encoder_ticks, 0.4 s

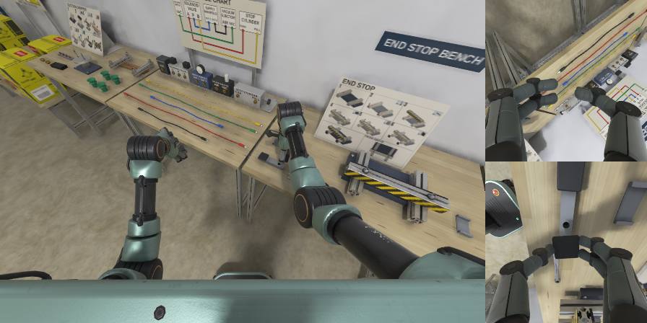R joints 39 -10 61 -14 -102 26, 606 -182 938, -3 -12 -99, 92 -39 2, 34, tips 0 -25 145, 12 25 146, -12 26 146. L joints 8 2 115 1 -79 -149, 593 251 1037, 70 2 -72, 62 50 61, 23, tips 0 21 130, 12 -19 131, -12 -19 130. Torso joints 820. Base. Head 0 54. Camera 128 1 1572, 58 0 -81, 0 -100 0
2497,1939,2737,1884,886,2349,34,0,-25,145,12,25,146,-12,26,146,2144,2071,3358,2054,1145,354,23,0,21,130,12,-19,131,-12,-19,130,820,0,0,2048,2047,2666

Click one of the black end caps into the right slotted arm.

2297,1961,3087,1789,850,1812,19,0,1,134,12,3,139,-12,4,139,2144,2071,3357,2054,1145,354,23,0,21,130,12,-19,131,-12,-19,130,820,0,0,2048,2046,2665
